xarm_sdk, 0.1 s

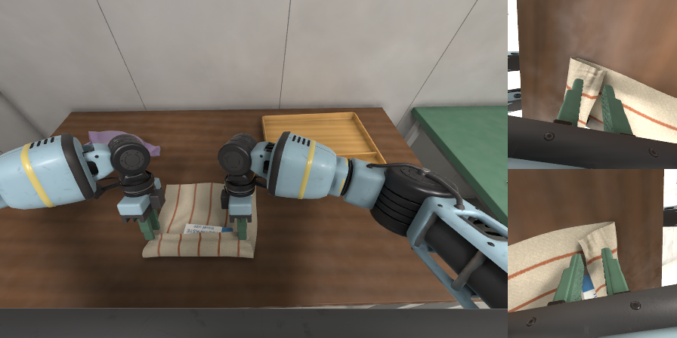R 396 29 47, -37 -1 -93, -93 -2 37, 24. L 396 255 46, -37 -1 -93, 93 1 -37, 24. Base. Head 0 50. Camera 164 0 561, 64 0 -77, 0 -100 0
right.set_servo_cartesian([396.5, 28.6, 46.8, 158.2, 0.1, -88.9])
right.set_gripper_position(187)
left.set_servo_cartesian([396.5, 254.9, 45.7, -158.0, 0.3, 91.0])
left.set_gripper_position(188)
base.move(0.0, 0.0, 0.0)
head.move(0.0, 50.0)

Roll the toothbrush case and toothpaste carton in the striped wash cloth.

right.set_servo_cartesian([414.4, 28.6, 49.9, 158.7, 0.1, -88.9])
right.set_gripper_position(264)
left.set_servo_cartesian([414.3, 254.9, 48.8, -159.0, 0.3, 91.0])
left.set_gripper_position(265)
